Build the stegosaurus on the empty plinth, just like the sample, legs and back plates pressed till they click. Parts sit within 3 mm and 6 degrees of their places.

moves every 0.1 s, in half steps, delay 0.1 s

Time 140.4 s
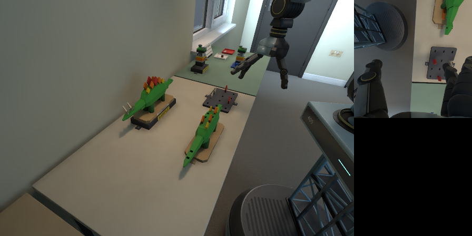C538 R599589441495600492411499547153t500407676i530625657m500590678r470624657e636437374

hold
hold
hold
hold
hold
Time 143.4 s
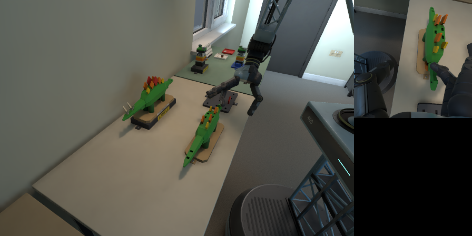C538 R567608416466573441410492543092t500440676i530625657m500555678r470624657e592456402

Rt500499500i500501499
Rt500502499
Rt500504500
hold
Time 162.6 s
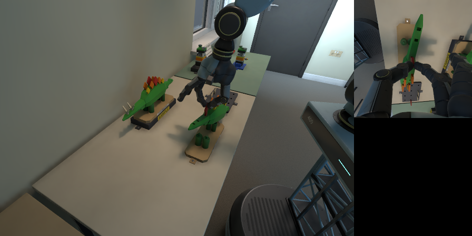C538 R533593396490599505412489546000t500489674i530597675m500510677r470594676e614440363

hold
hold
R500500500
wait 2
R500498500
R500496500
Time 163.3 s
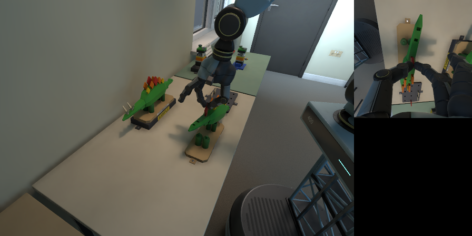C538 R533593396490599505412489546000t500489674i530594676m500510677r470594676e614440363

R500494500
R500492500
R500486500
R500476500
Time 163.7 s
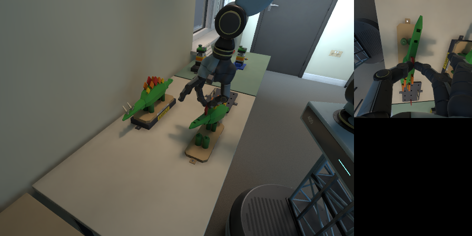C538 R533591396490599505412489546000t500489674i530594676m500510677r470594676e615440363

R501458501
R505444507
R512442522
R519452539
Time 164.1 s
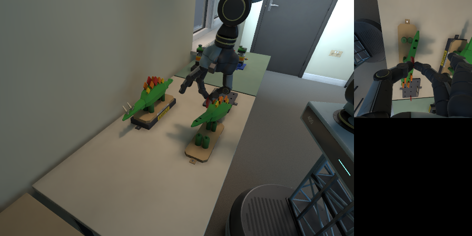C538 R534582397490599505412489546000t500489674i530594676m500510677r470594676e622438364

R523472554m500445455
R527490565
R529510584501502501500
R529526598503502500500
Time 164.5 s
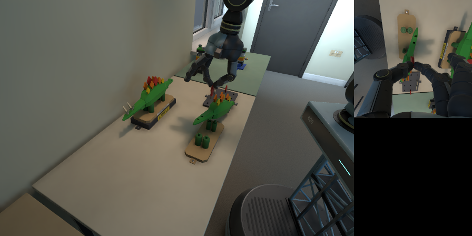C538 R539577409490599505412489546000t500489674i530594676m500510677r470594676e628437366

R528538605
R524546607
R524550607
R525552605503500500500
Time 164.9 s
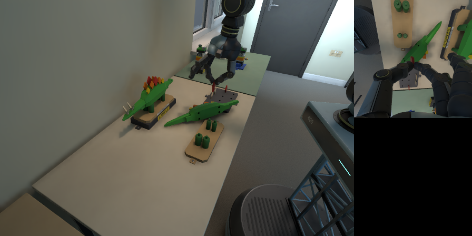C538 R545586430490599505412489547000t500489674i530594676m500510677r470594676e619439370

R532554601
R543556595
R559558587
R568558577
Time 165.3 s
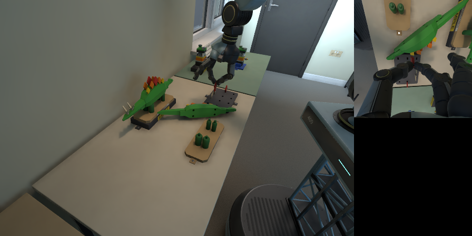C538 R552597451490599506412488547000t500489674i530594676m500510677r470594676e607444381

R577558561503500500500e484518553
R580558546
R573558532
R563558526
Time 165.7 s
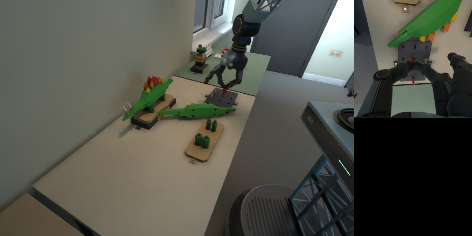C538 R568610463490599507412488546000t500489674i530594676m500510677r470594676e603448393

R545554517
R527548509
R513536504
R506524500
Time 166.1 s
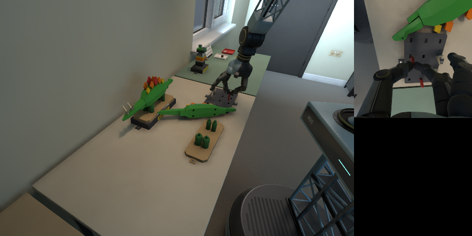C538 R576620466490599507412488546000t500489674i530594676m500510677r470594676e602452404

R501510499
hold
R500500500
hold
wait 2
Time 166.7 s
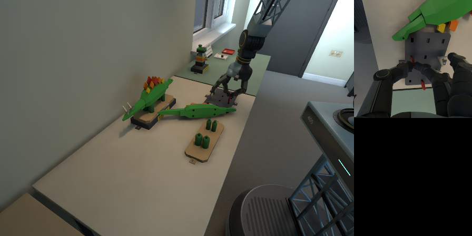C538 R577623466490599507412488546000t500489674i530594676m500510677r470594676e602453407

hold
R500504500501502501500
R500510500
R500512500t500534479m500445454
R499512501
R500512500
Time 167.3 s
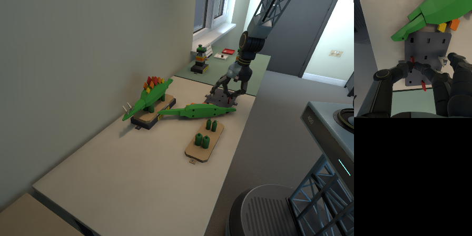C538 R576624466489599508413487547000t500489674i530594676m500510677r470594676e601454409

R500512500
hold
hold
hold
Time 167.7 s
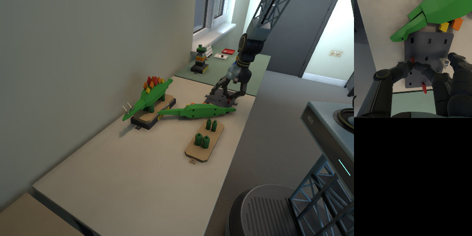C538 R576626466489599508413487547000t500489674i530594676m500510677r470594676e601455410

hold
Rt500518491m500467481
Rt500501500m500499500
Rt500499500m500500501
Rm500500499
Rt500499499m500499499
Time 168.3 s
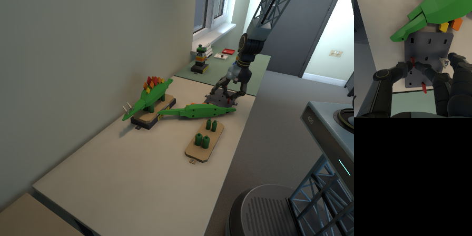C538 R576626466489599508413487547002t500488674i530594676m500513678r470594676e601455410

Rm500500499
Rt500495500i500502499m500504499r500502499
Rt500488501i500515492m500509500r500515492
Rt500483502i500520489m500514500r500517491
Rt500485502i500517490m500513501r500517490
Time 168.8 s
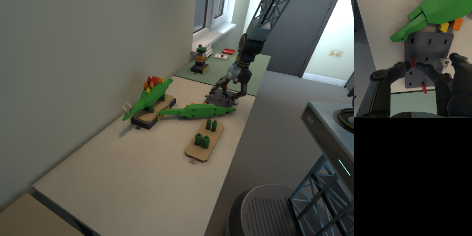C538 R576626466489599508413487547015t500481674i530602672m500519677r470602673e601455411

Rt500487501i500514490m500512501r500515489
Rt500488500i500512491m500510500r500513490
Rt500488500m500511500r500510492
Rt500487500i500506496m500511500
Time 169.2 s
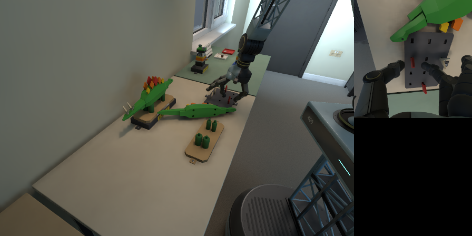C538 R576626466489599508413487547045t500465676i530621660m500533678r470620660e601455411

Rt500487500m500512500
Rt500487500m500512500
Rt500487500m500512500r500501499
Ri500501499m500510500
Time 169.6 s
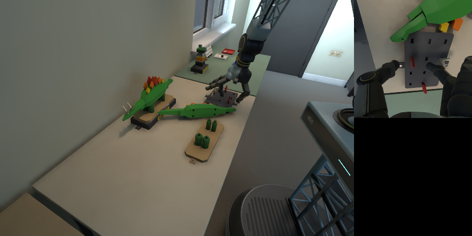C538 R576626466489599508413487547073t500451676i530624658m500547678r470624658e601455411

Rm500506500
hold
hold
Ri500502498
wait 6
R500494500
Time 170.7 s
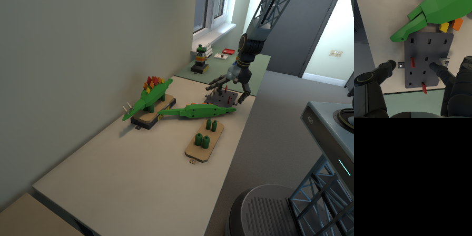C538 R576626466489599508413487547087t500444676i530623659m500554678r470624657e601455411

R500486500
R497470497499502499500
R487456493497508497500
R473454488497516494500
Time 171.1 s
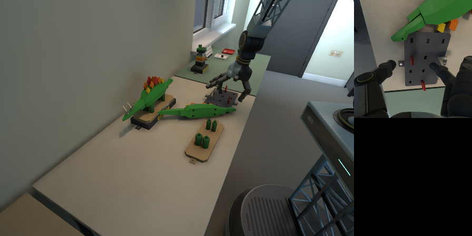C538 R576622466490599507413488548088t500444676i530623659m500554678r470624657e601454408

R455464481494526492500e468496449
R440474477490536491500e462504459
R431482472487542491500
R424488468485546489500
